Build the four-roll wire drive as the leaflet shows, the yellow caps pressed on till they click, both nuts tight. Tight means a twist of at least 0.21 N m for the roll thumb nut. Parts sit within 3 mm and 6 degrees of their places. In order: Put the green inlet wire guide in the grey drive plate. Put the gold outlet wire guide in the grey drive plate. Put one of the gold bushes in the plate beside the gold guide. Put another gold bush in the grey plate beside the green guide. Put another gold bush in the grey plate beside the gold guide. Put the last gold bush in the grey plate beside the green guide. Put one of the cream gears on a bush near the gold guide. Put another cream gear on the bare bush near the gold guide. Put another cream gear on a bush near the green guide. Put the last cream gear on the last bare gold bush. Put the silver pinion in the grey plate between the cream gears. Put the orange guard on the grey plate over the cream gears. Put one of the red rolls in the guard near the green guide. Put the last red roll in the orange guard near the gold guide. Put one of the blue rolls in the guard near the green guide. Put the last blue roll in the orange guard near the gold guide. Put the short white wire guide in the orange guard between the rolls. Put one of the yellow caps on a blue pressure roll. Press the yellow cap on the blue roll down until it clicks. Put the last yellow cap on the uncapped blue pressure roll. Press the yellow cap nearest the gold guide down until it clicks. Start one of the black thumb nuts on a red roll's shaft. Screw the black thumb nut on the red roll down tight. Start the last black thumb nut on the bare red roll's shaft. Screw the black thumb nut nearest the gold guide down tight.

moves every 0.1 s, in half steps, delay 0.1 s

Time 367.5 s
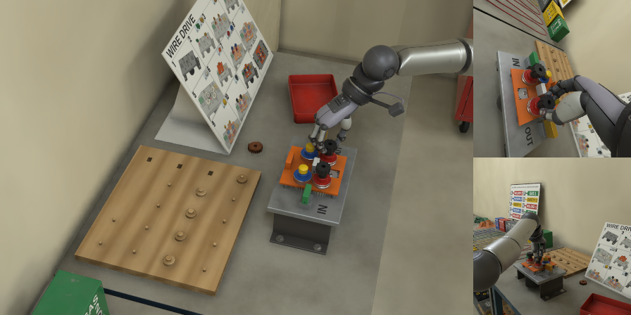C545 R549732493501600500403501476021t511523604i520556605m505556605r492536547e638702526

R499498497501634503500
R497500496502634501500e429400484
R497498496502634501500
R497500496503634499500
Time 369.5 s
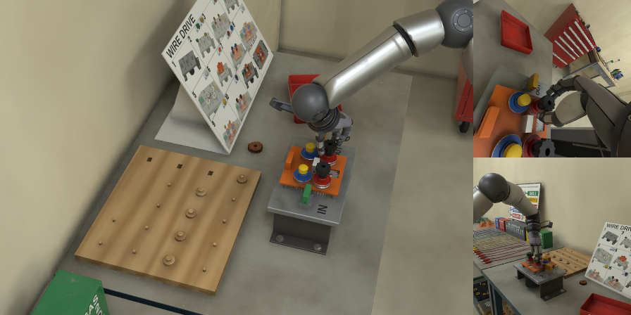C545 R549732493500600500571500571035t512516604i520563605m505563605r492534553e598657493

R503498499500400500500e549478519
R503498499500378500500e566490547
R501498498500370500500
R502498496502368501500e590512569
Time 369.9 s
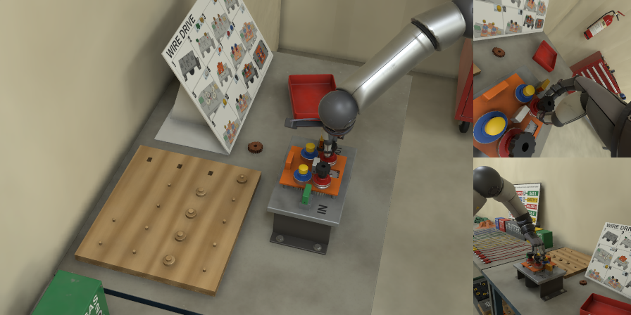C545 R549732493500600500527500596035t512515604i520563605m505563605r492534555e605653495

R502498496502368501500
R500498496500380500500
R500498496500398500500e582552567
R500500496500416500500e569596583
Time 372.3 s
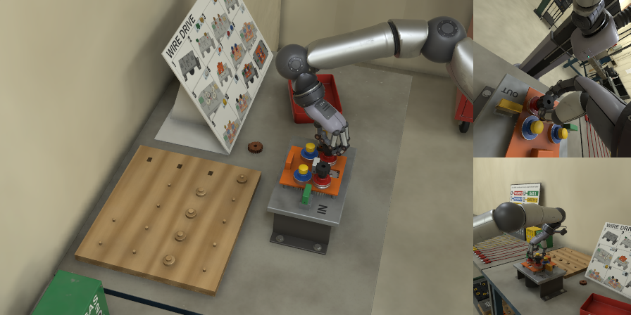C545 R549732493500600500580500441024t513522604i520558605m505558604r492534555e601679511

Rm500497499r500500498
R504498497t500512497i499494499m500496499r500500498
Rm500496498r500500498
Rt500515496i500491498m500493498r500500498
R502498496502510501500t501518495i500490498m500492498r500500498
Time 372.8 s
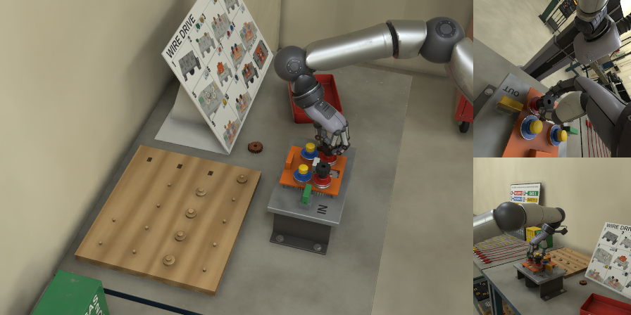C545 R549732493500600500582500443022t513523604i519558605m505557604r492534551e600679511

R502498496502532501500r500500498
R503498499500560500500t501519494r500500498
R503498499500590500500r500501498
R501500498500612500500e577520546
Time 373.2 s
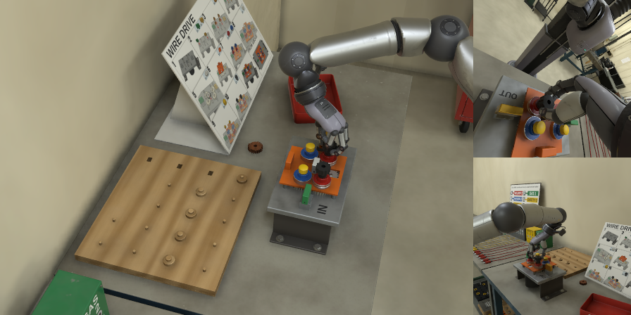C545 R549732493500600500567500425021t512523604i521556605m505556605r492534549e602679512

R502498496500622500500t503516496i498492498
R502500496499624502500
R502500496499624502500t504516495r499501499
R502500496497624501500t504519493i498491497m500492497
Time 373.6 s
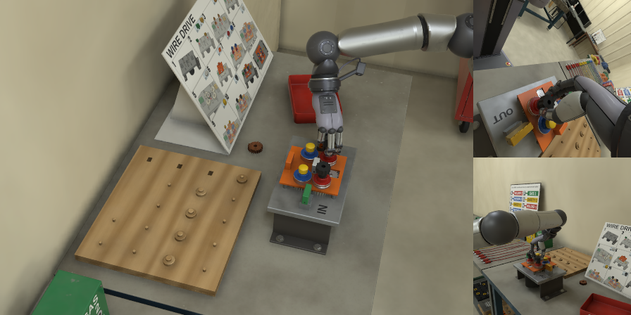C545 R549732493500600501499501400021t511523604i520556605m505556605r492535548e617682520

R500500496498624499500t505522492i498490497m500491496
R500500496498624499500t505524491i498488496m500490496
R498500495500624500500r500501500
R497498496499616502500
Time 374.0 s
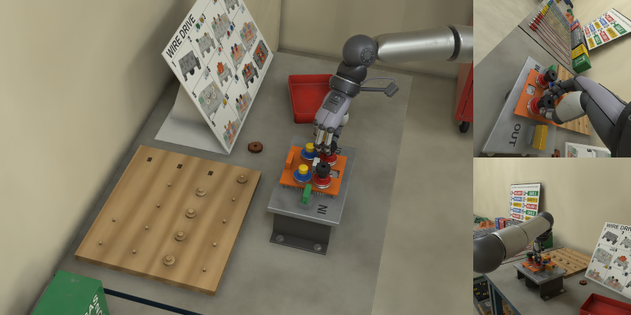C545 R549732493501600501430501429020t512523604i520556605m505556604r491536547e634693526

R497498496499598502500i499489497
R499498497499580502500
R499498497500568500500
R499498497500562500500
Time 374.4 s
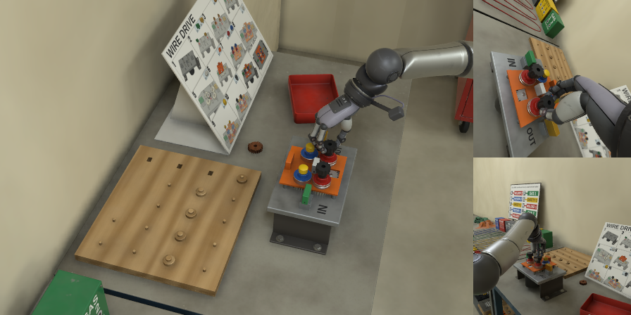C545 R549732493499600499402499479020t511523604i520556605m505556604r491537547e639704526

R498498499503558499500
R498498499503558499500
R498498499501558498500t508524491e479462500
R498498499501558498500
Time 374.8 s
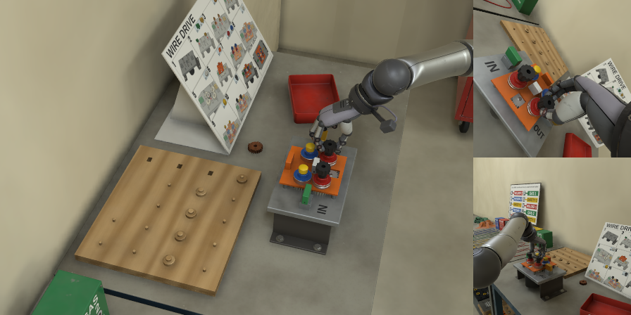C545 R549732493499600500401499515020t510523604i520556605m505556605r491537547e638701526

R498500499501558498500
R496498498503558499500
R498498499503558499500e460452490
R498498499503558499500
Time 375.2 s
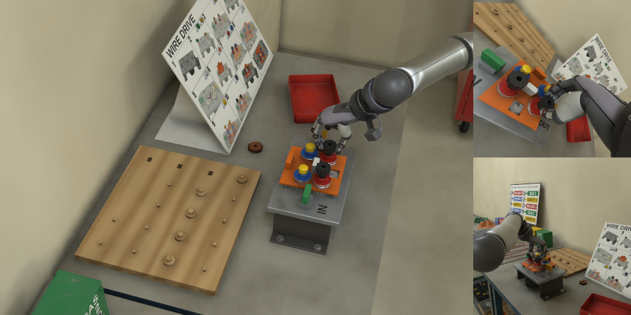C545 R549732493499600499412500548020t511523604i520556605m505556605r491537547e633693526

R498500499501558498500
R498498499501552498500t510524491m499489496
R498498499501540498500
R498498499503530499500
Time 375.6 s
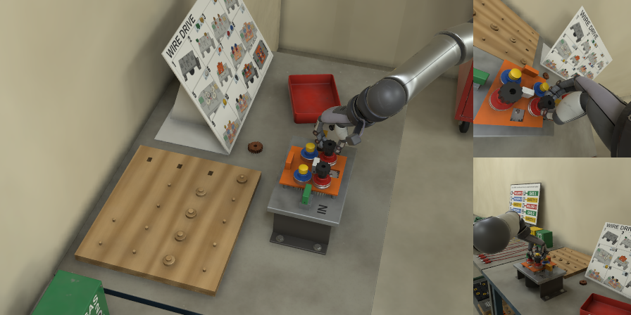C545 R549732493499600499432500574020t509524604i521555605m505557605r491537547e626685523

R500498500503524499500t512524491
R500498500503522499500
R500498500501520498500
R498498499500520500500t513524490i497489496
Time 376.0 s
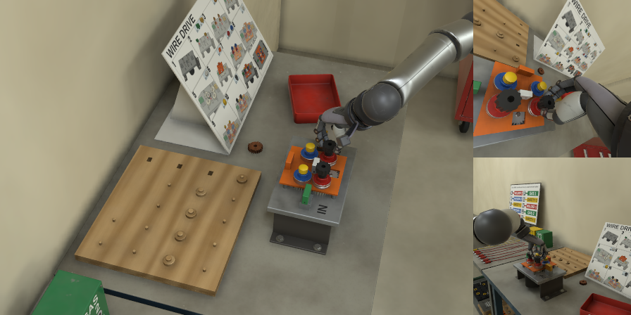C545 R549732493499600500443500582020t509524604i521555605m505557605r491537547e622681521

R498498499500520500500
R501498498500496500500
Rt515524490
hold
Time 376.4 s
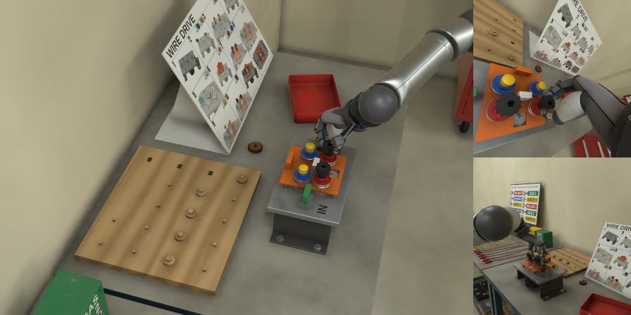C545 R549732493500600500449500586020t509524604i520555605m504557605r491537547e620679520

hold
hold
R498498499500496500500t509517495i498492498m500492497
R498498499500488500500t502505499i499498499m500498499
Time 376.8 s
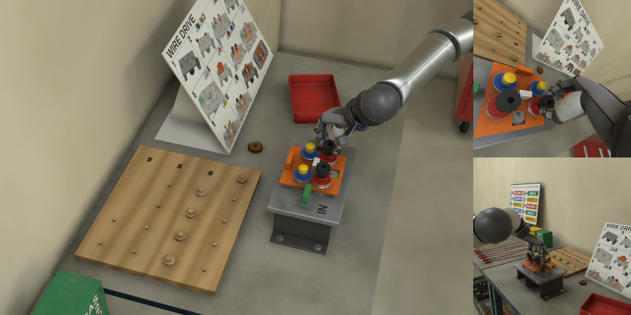C545 R549732493500600500444500583020t512524604i520556605m504557605r491537547e621680521

Rt500499500i500501500m500501500
Rt500498500i500503500m500502500
Rt500497500i500504500m500504500
Rt501496500i500505500m500505500
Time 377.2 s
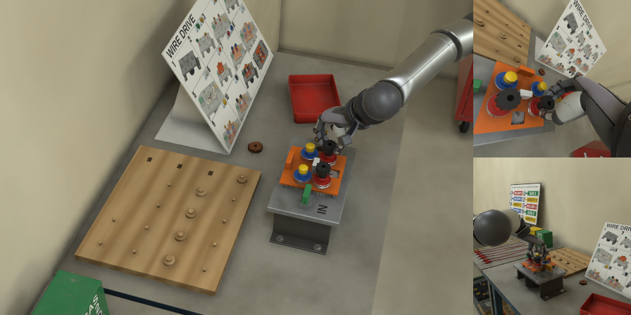C545 R549732493500600500440500580024t511521604i520558605m504558605r491537547e623681522

R501500498t501494500r500499504
Rt501496500
Rm501501500r500499504
R501496498t501497500i500503500m501503500r500499504
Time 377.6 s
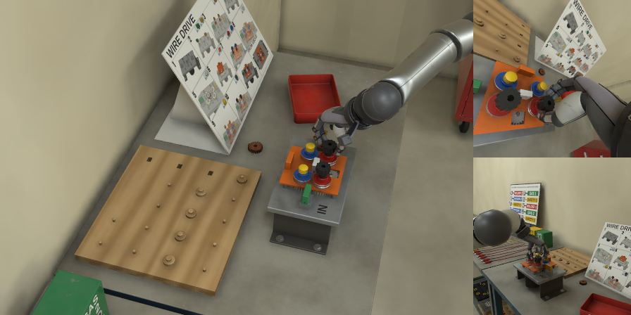C545 R549732493500600500440500580034t512516604i520562605m504563605r491536550e623681522

R501478498r500499504
R502456496t500496500i500504500m500504500
R508430493t500489500i500512500m500511500r501499502
R519412490t500485500i500515500m500515500
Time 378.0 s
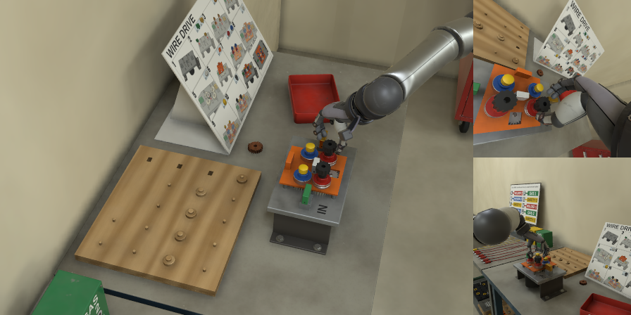C545 R549729493500600500440500580040t513513604i520565605m505566605r491535554e623680521

R534402487
R551402482
R556410480
R553420481
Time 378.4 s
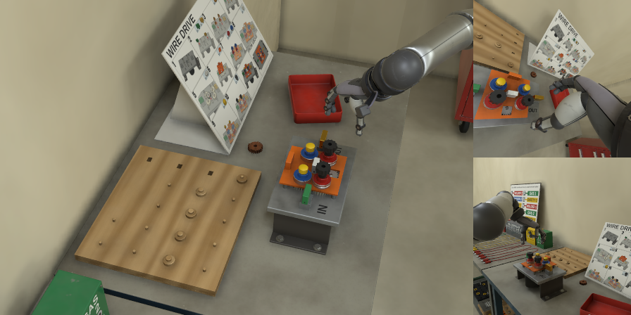C545 R556710491499600500440500580069t513499604i520580605m505580605r492534555e627677521

R543438484e514494499
R531456489
R517474493
hold
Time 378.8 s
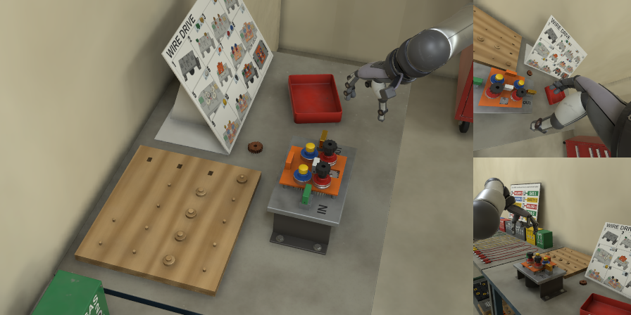C545 R563700488499600500440500580070t513498604i520580605m505580605r492534555e630675520

hold
hold
hold
hold
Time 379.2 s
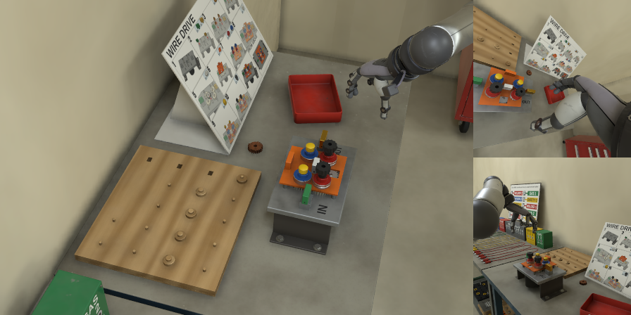C545 R563699488500600500440500580070t513498604i520580605m505580605r492534555e631675520

R499500497
hold
hold
hold
